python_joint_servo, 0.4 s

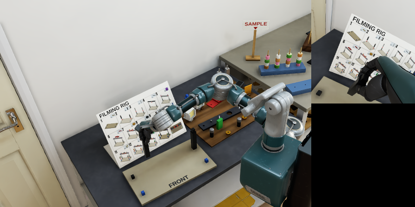R joints 105 4 -95 85 64 -85 108, 590 157 951, 11 18 -98, 93 -36 4, 16, tips 16 31 124, 24 63 125, 7 62 125, -10 43 56, -22 42 50. Torso joints 558. Base. Camera -286 852 2085, 57 -52 -64, -73 -67 -11
arm.servo_j([1.834, 0.063, -1.662, 1.485, 1.122, -1.491, 1.882])
arm.gripper.move(0.016)
arm.move_thumb(0.016, 0.031, 0.124)
arm.move_index(0.024, 0.063, 0.125)
arm.move_middle(0.007, 0.062, 0.125)
arm.move_ring(-0.010, 0.043, 0.056)
arm.move_little(-0.022, 0.042, 0.050)
torso.move(0.558)
base.move(0.000, 0.000, 0.000)

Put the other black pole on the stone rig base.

arm.servo_j([1.751, -0.206, -1.618, 1.178, 1.048, -1.488, 1.825])
arm.gripper.move(0.002)
arm.move_thumb(0.018, 0.056, 0.114)
arm.move_index(0.022, 0.051, 0.121)
arm.move_middle(0.005, 0.050, 0.120)
arm.move_little(-0.021, 0.041, 0.051)
